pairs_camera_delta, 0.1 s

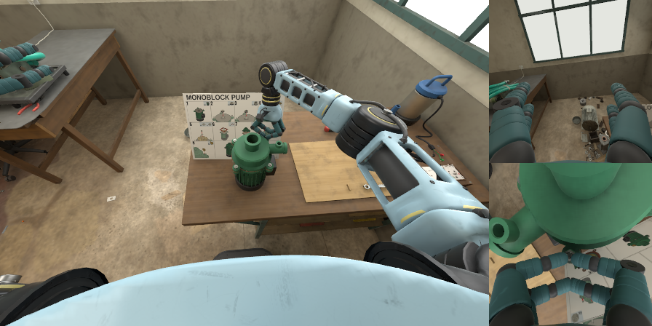R 89 -98 632, 1 76 64, -86 -32 39, 3, tips 19 -10 110, 19 9 108, -19 4 106, -19 -5 106. L -456 -192 296, -12 -80 59, 98 -2 18, 112, tips 19 66 131, 19 -66 131, -19 -66 131, -19 66 131. Base. Camera 675, 0 -54 -84

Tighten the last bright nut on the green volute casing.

R: position x=+5 y=+3 z=-2 rotation rx=-0.1 ry=+15.3 rz=+12.8 grip=-3 thumb thumb_x=+0 thumb_y=+14 thumb_z=-12 index index_x=+0 index_y=-17 index_z=-15 middle middle_x=+0 middle_y=-14 middle_z=-12 ring ring_x=+0 ring_y=+14 ring_z=-13 | L: position x=+0 y=+0 z=+0 index index_x=+0 index_y=+0 index_z=+0 middle middle_x=+0 middle_y=+0 middle_z=+0 | base forward=+0 left=+0 turn_left=+0.0
